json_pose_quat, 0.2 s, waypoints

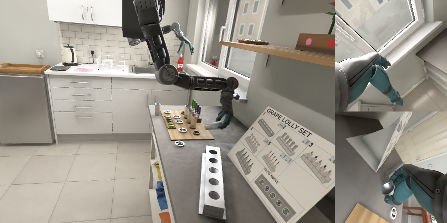R 444 -346 121, -41 -6 -91, 12 -99 1, 35, tips 15 21 124, 24 73 125, 7 71 125, -10 42 56. L 322 499 383, 0 0 -100, -100 0 0, 96, tips 15 12 123, 21 -106 124, 4 -106 125, -13 -107 122. Base. Camera 121 -1294 553, 5 93 -37, 100 -2 8
{"right": {"position": [0.444, -0.346, 0.121], "rotation": [0.016, 0.976, 0.059, -0.210], "gripper": 0.035, "thumb": [0.015, 0.021, 0.124], "index": [0.024, 0.073, 0.125], "middle": [0.007, 0.071, 0.125], "ring": [-0.010, 0.042, 0.056]}, "left": {"position": [0.322, 0.499, 0.383], "rotation": [0.001, 0.707, -0.708, 0.000], "gripper": 0.096, "thumb": [0.015, 0.012, 0.123], "index": [0.021, -0.106, 0.124], "middle": [0.004, -0.106, 0.125], "ring": [-0.013, -0.107, 0.122]}, "base": [0.000, 0.000, 0.000]}

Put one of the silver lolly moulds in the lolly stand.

{"right": {"position": [0.445, -0.346, 0.122], "gripper": 0.021, "thumb": [0.016, 0.038, 0.120], "index": [0.023, 0.063, 0.123], "middle": [0.006, 0.063, 0.122], "ring": [-0.010, 0.041, 0.057]}, "left": {"position": [0.323, 0.499, 0.384], "rotation": [0.000, 0.707, -0.707, 0.000]}, "base": [0.004, -0.030, -0.101]}
